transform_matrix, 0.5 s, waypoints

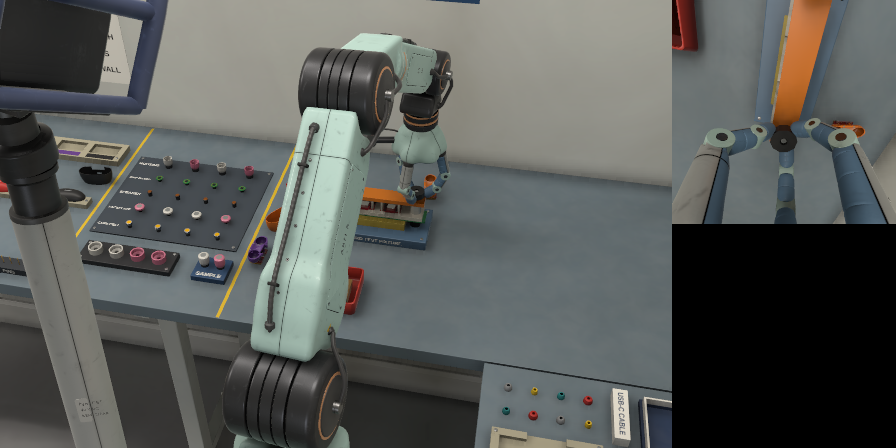R 495 -267 97, 0 0 -100, 78 -62 0, 22, tips 0 -19 145, 17 7 145, -14 12 145. Base. Camera -628 -8 1002, 76 -7 -65, -11 -99 -2
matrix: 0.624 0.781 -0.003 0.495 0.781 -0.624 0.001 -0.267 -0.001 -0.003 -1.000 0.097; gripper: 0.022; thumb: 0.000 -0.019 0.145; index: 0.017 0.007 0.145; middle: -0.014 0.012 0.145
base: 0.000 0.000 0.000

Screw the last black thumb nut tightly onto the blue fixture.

matrix: 0.988 0.156 -0.002 0.494 0.156 -0.988 0.003 -0.267 -0.001 -0.003 -1.000 0.099; gripper: 0.008; thumb: 0.000 0.008 0.129; index: -0.019 -0.008 0.117; middle: 0.016 -0.014 0.117
